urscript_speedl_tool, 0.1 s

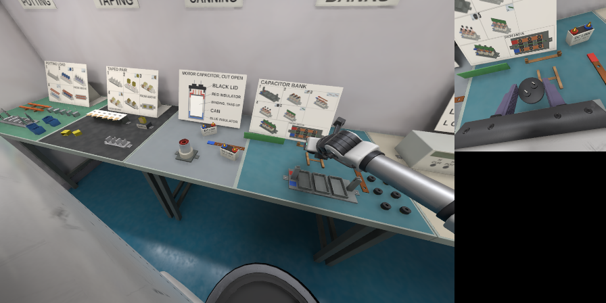R 355 404 475, 21 64 74, 96 -1 -26, 50. Base. Camera 535, 0 67 74, 100 0 0

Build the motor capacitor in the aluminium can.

speedl(in_tool([-0.021, -0.236, -0.028, 0.19, -0.03, -0.18]), a=5)
rq_move(173)
set_base([0.000, 0.000, 0.00])
